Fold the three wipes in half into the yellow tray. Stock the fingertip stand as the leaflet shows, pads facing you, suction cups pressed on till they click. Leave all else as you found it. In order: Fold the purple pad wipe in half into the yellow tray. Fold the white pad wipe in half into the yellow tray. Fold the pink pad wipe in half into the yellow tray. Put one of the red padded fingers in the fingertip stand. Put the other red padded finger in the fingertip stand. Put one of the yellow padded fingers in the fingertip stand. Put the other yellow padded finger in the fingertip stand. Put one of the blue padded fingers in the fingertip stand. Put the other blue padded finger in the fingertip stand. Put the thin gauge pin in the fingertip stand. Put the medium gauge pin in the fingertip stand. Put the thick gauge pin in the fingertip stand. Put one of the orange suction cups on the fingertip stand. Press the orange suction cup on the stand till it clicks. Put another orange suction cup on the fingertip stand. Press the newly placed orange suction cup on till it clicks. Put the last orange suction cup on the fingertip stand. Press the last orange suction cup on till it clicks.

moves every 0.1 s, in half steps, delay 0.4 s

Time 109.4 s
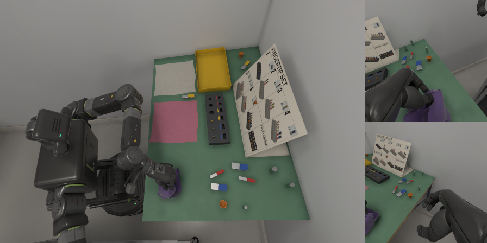C563 R477661211490589546598501519042t515518624i524575625m507575625r490540566l478539560e397668181 L458691268501594465400500498000t515462626i516447626m506455563r490457556l478458551e415658362

R503500493497500499500 L499514475
R501498495e499492503 L498512478504500500500
R500498496497500499500 L498510480
R500496496 L497508483
R500498496 L497508488502500499500
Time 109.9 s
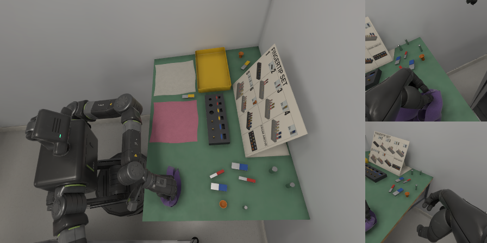C563 R478662208491590543598500520042t515518624i524575625m507575625r490540566l478539560e398668181 L459697259500596471400500498000t515461626i516447626m506455563r490457556l478458551e415660350

L498506492
L498502497
L497498499
hold
hold
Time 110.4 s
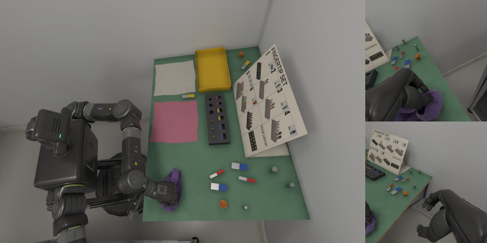C563 R479662206492590542598500520042t515518624i524575625m507575625r490540566l478539560e398666182 L459701254500596473400500498000t515462626i516447626m506455563r490457556l478458551e414661345

R498498501 Lt501484494i502515494m500500501
Lt501495497i501504498m500501504r499501502l500501501
Lt501510499i499486501m500501508r500502506l501502505
R497496502498500501500 Lt500517499i498480500m500502509r500502509
Lt500518500i499482499m500500503l500501504
Lt500510500i500492499m500500502r500501504
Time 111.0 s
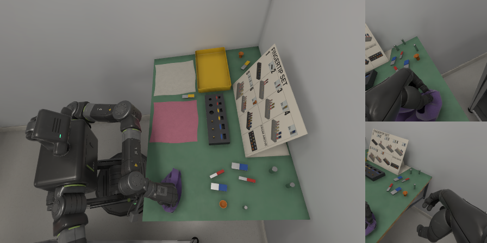C563 R479662206492590542598500520042t515518624i524575625m507575625r490540566l478539560e398666182 L459701254501597474400500498000t515461625i516446626m506455563r490457556l478458551e414661344

Lm500500502l500500502
Lm500500502
Lm500500502l501500502
hold
hold
